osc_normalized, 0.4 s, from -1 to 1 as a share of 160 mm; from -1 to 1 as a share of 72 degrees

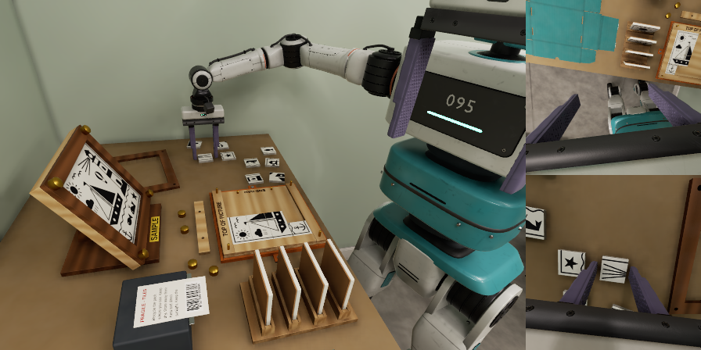R 375 -626 879, 0 0 -100, 96 -27 0, 59. L 358 105 1237, 0 0 -100, 0 -100 0, 128. Base. Camera 708 259 1391, -46 -71 -53, -85 52 5

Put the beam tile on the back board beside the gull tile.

[-0.001, 0.000, -0.018, -0.002, 0.003, 0.000, 0.07, 0.000, 0.000, 0.000, 0.000, 0.000, 0.000, -1.00, 0.000, 0.000, 0.000]
